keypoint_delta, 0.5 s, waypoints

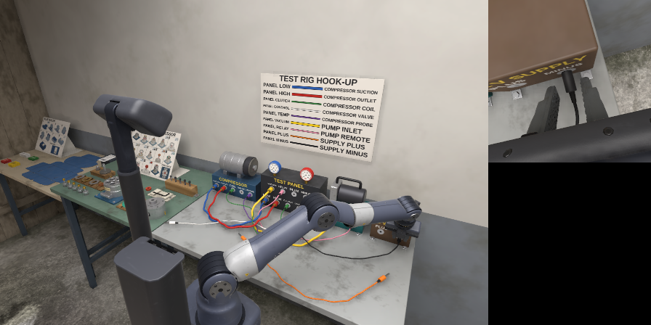R 594 761 942, 26 87 42, 85 0 -52, 29. Base. Camera 1643, -1 41 91, 100 3 0

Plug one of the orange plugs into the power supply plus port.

R411430420526499495514499480
